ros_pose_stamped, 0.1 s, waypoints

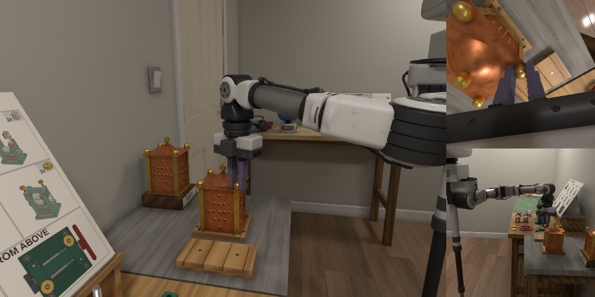R 691 134 943, 0 0 -100, -90 43 0, 17. Base. Camera 557 794 1188, 24 -94 -23, -97 -24 -2
pose: {position: {x: 0.6906, y: 0.1342, z: 0.9427}, orientation: {x: 0.532, y: -0.846, z: 0.000, w: 0.001}}
gripper: {position: 0.0168}
base: {forward: 0.0000, left: 0.0000, turn_left: 0.000}

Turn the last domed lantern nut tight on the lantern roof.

pose: {position: {x: 0.6916, y: 0.1339, z: 0.9423}, orientation: {x: 0.196, y: -0.981, z: -0.001, w: 0.000}}
gripper: {position: 0.0000}
base: {forward: -0.0007, left: -0.0003, turn_left: 0.000}
